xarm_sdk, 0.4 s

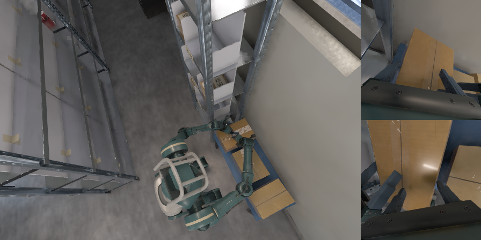R 506 151 221, -8 36 -93, 35 -86 -37, 79. L 530 254 230, 68 -17 -72, 6 -96 28, 100. Base. Camera 193 -120 1619, -2 42 -91, 91 -36 -19
right.set_servo_cartesian([506.0, 150.7, 221.0, -158.5, -3.2, 20.8])
right.set_gripper_position(609)
left.set_servo_cartesian([529.9, 254.0, 229.6, 158.4, -39.7, 17.5])
left.set_gripper_position(776)
base.move(0.0, 0.0, 0.0)

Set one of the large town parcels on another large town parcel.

right.set_servo_cartesian([487.2, 164.4, 297.6, -155.9, -4.4, 22.2])
right.set_gripper_position(585)
left.set_servo_cartesian([515.9, 240.4, 302.2, 154.9, -39.1, 18.2])
left.set_gripper_position(744)
base.move(-0.1, 0.0, 0.0)
